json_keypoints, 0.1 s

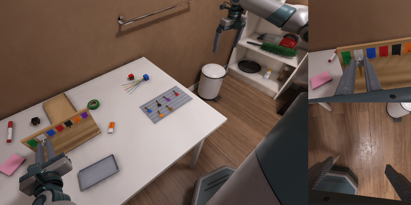R 689 -209 163, 0 0 -100, 0 -100 0, 128. L 458 767 140, 94 25 -22, 25 -97 0, 19. Base. Camera 46 458 655, 64 -20 -74, -37 -93 -6
{"right": {"points": [689.1, -208.4, 283.5, 688.8, -134.6, 163.3, 688.8, -282.6, 163.6]}, "left": {"points": [344.8, 737.5, 166.8, 462.9, 748.2, 140.1, 453.0, 786.1, 139.9]}, "base": [0.0, 0.0, 0.000]}

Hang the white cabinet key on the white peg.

{"right": {"points": [688.8, -208.7, 283.6, 688.5, -134.8, 163.5, 688.5, -282.8, 163.6]}, "left": {"points": [354.0, 739.6, 164.4, 471.2, 753.6, 137.5, 463.0, 784.9, 137.3]}, "base": [0.0, 0.1, 0.000]}
